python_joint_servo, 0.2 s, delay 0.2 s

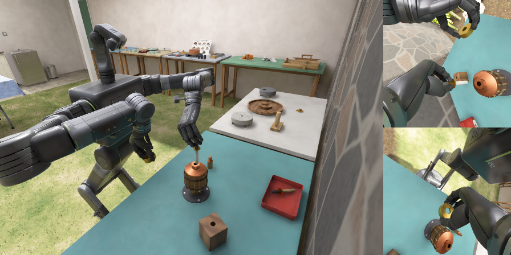R joints 110 53 -94 126 124 -84 -95, 296 -160 232, 36 8 -93, -90 29 -33, 38, tips 15 21 124, 21 72 125, 4 74 125, -12 68 122, -27 71 109. L joints 99 25 -82 104 90 -55 -28, 444 -63 277, 46 -9 -88, 19 98 0, 5, tips 16 -36 125, 22 -55 125, 3 -58 126, -12 -50 122, -28 -52 109. Torso joints 331. Base. Camera 709 -621 688, -39 78 -49, 90 43 -2
right.servo_j([1.928, 0.930, -1.635, 2.205, 2.172, -1.462, -1.656])
right.gripper.move(0.038)
right.move_thumb(0.015, 0.021, 0.124)
right.move_index(0.021, 0.072, 0.125)
right.move_middle(0.004, 0.074, 0.125)
right.move_ring(-0.012, 0.068, 0.122)
right.move_little(-0.027, 0.071, 0.109)
left.servo_j([1.721, 0.442, -1.426, 1.820, 1.576, -0.963, -0.493])
left.gripper.move(0.005)
left.move_thumb(0.016, -0.036, 0.125)
left.move_index(0.022, -0.055, 0.125)
left.move_middle(0.003, -0.058, 0.126)
left.move_ring(-0.012, -0.050, 0.122)
left.move_little(-0.028, -0.052, 0.109)
torso.move(0.331)
base.move(0.000, 0.000, 0.000)

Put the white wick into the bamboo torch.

right.servo_j([1.928, 0.929, -1.636, 2.204, 2.172, -1.463, -1.657])
right.gripper.move(0.022)
right.move_thumb(0.017, 0.048, 0.117)
right.move_index(0.020, 0.055, 0.120)
right.move_middle(0.005, 0.064, 0.121)
left.servo_j([1.713, 0.519, -1.430, 1.915, 1.586, -0.952, -0.498])
left.gripper.move(0.000)
left.move_thumb(0.015, -0.043, 0.123)
left.move_index(0.021, -0.052, 0.124)
left.move_middle(0.004, -0.053, 0.124)
